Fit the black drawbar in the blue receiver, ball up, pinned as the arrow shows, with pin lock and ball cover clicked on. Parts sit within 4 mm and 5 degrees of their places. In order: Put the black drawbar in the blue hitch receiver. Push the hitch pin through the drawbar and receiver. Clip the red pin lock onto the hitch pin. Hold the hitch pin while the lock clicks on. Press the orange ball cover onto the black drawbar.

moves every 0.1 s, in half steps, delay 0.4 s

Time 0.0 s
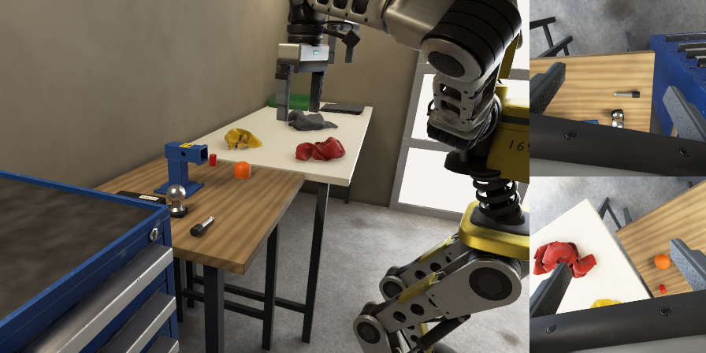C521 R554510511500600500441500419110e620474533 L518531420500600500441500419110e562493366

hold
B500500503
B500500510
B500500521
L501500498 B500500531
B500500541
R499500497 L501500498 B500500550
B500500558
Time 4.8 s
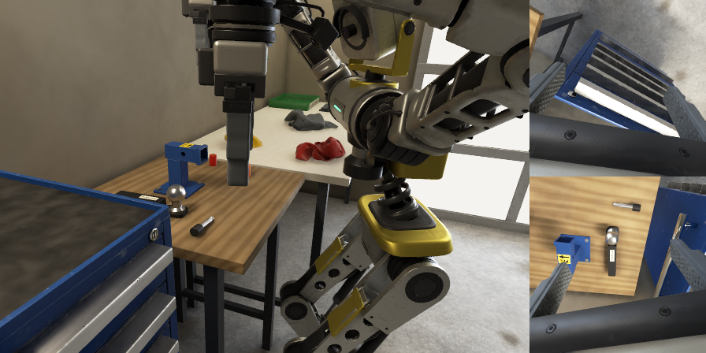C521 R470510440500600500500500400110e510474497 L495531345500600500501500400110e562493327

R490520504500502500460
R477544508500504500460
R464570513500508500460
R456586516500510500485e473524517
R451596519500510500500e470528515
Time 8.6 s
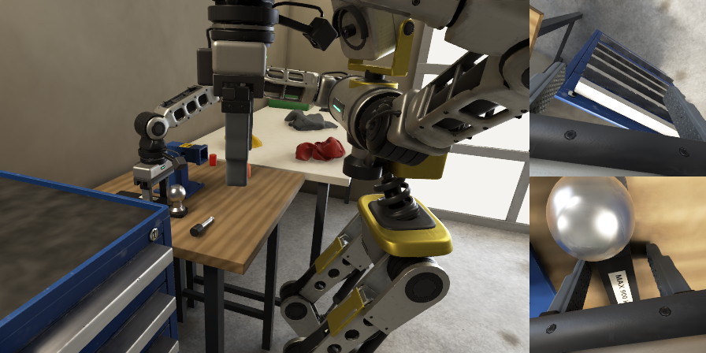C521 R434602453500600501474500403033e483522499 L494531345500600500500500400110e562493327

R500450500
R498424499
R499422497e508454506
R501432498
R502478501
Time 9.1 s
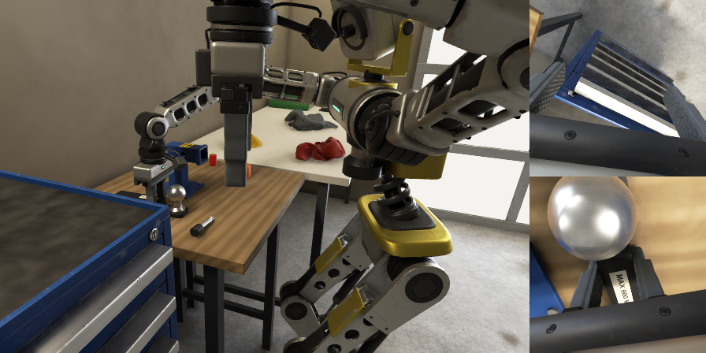C521 R434601454500600501475501403032e484521500 L494531345500600500500500400110e562493327

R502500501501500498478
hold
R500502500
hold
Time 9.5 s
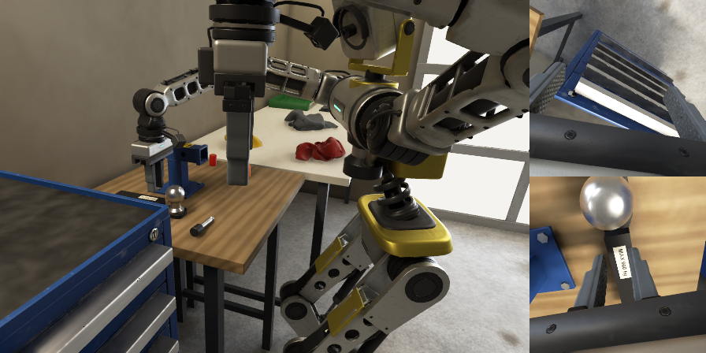C521 R433586453499600500474500403022e485514501 L494531345500600500500500400110e562493327

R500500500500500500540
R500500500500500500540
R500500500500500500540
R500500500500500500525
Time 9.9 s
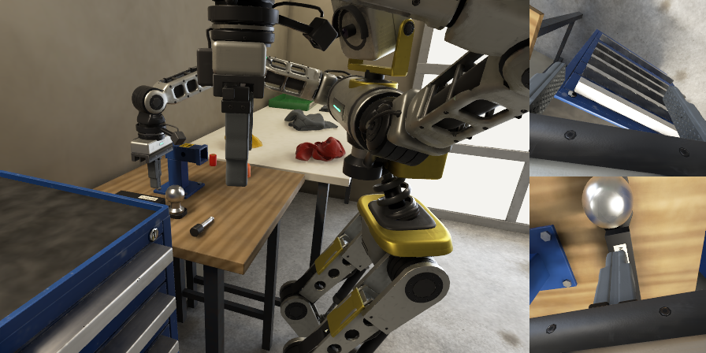C521 R434587453500600501474500403000e485514501 L494531345500600500500500400110e562493327

hold
hold
hold
R500510500
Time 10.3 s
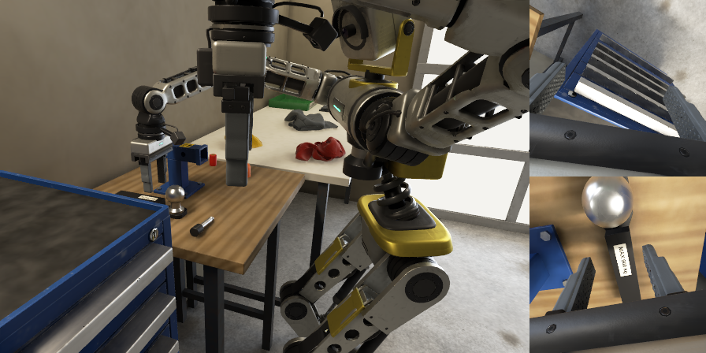C521 R434587453500600501474500403065e485514501 L494531345500600500500500400110e562493327

R498524499500502500500
R498542499
R499552497500502500500
R499552497498502499500
R498542499500502500500
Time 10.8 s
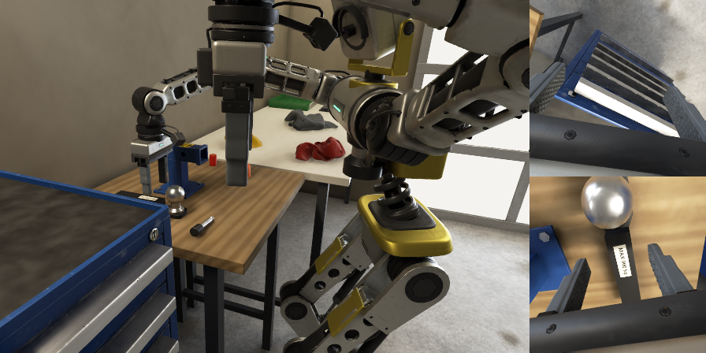C521 R434589453500600501474500403065e485515501 L494531345500600500500500400110e562493327

R498530499500502500500
R501520498
R500510500
hold
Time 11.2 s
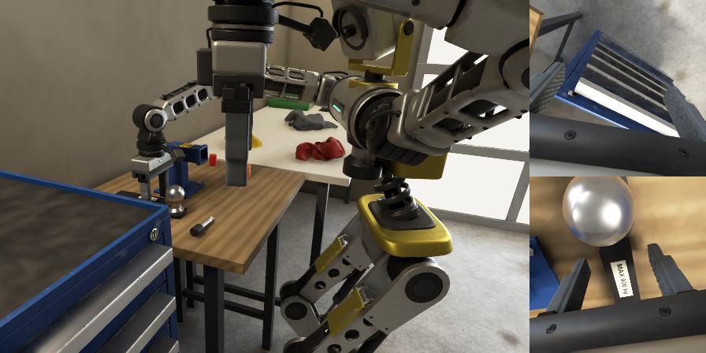C521 R433600453500600500472500404065e484522499 L494531345500600500500500400110e562493327

hold
R500500500500500500460
R500500500500500500460
R500500500500500500460
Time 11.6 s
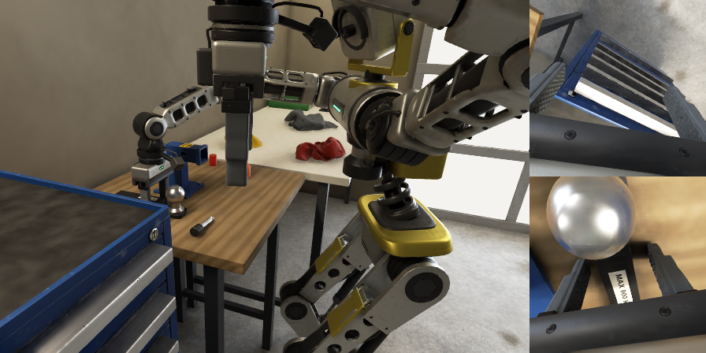C521 R433602453500600500472500404065e483524499 L494531345500600500500500400110e562493327

R500500500500500500469
R500496500
R500480500e502484501
R500460500e504470502
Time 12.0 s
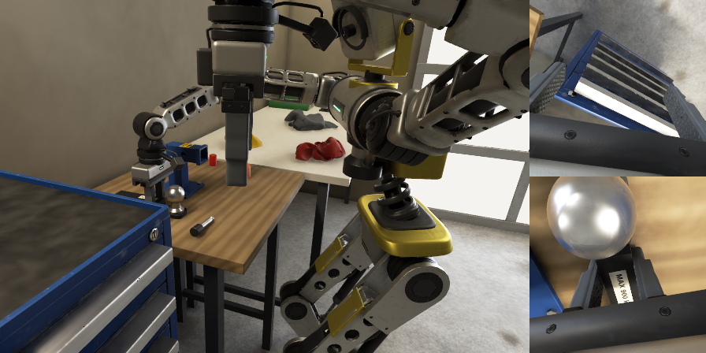C521 R433602453500600500472500404032e483524499 L494531345500600500500500400110e562493327

R498434499
R497418497
R499420497
R500442500
R500466500
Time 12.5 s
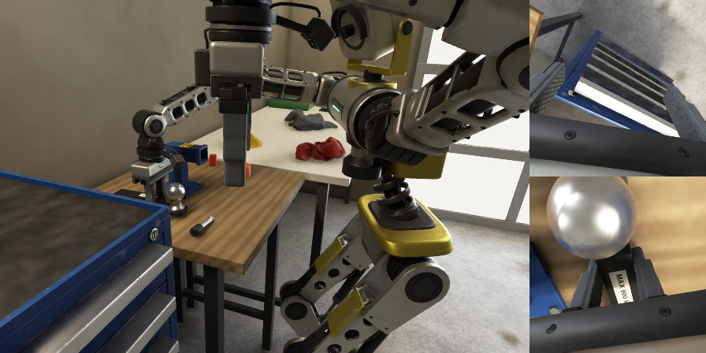C521 R433598453501600500472501404032e484520499 L494531345500600500500500400110e562493327

hold
hold
R500486500
hold
